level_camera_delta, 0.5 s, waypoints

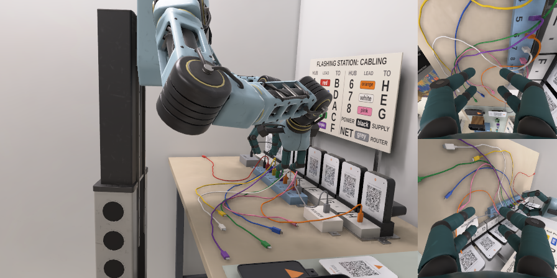R 199 201 881, -5 74 67, -13 -68 73, 39, tips 19 -28 131, 19 27 131, -19 28 131, -19 -27 131. L 198 246 1160, -4 97 -24, 99 7 11, 39, tips 18 28 131, 19 -28 131, -19 -27 131, -19 27 131. Base. Camera 407, 1 18 98, 100 -3 0

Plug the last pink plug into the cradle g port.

R520535506480433476499i500500500m500500499r500500500 L500478479481439533501i500500500m500500500r500500500 B500500500
